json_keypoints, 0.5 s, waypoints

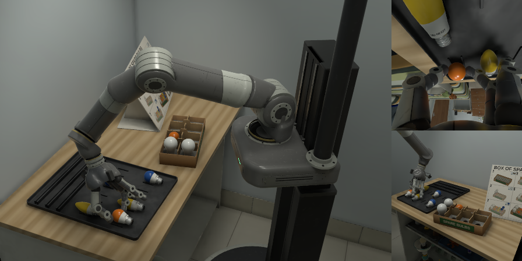R 556 19 46, -30 36 -88, -73 -68 -2, 37, tips 0 -31 176, 30 104 173, 0 30 178, -30 105 172. Base. Camera 455 1196 1160, -11 -82 -56, -99 12 3
{"arm": {"points": [592.6, -24.0, 151.7, 577.0, 38.3, 46.3, 535.1, -1.0, 44.9], "thumb": [0.0, -30.9, 175.7], "index": [30.3, 103.6, 173.0], "middle": [0.0, 29.9, 178.1], "ring": [-30.3, 105.3, 172.1]}, "base": [0.0, 0.0, 0.000]}

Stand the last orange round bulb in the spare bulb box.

{"arm": {"points": [558.6, -65.4, 220.3, 553.1, -29.9, 103.8, 516.6, -51.6, 106.7], "thumb": [0.0, -23.4, 174.0], "index": [30.3, 108.8, 169.0], "middle": [0.0, 18.6, 174.6], "ring": [-30.3, 108.7, 169.3]}}
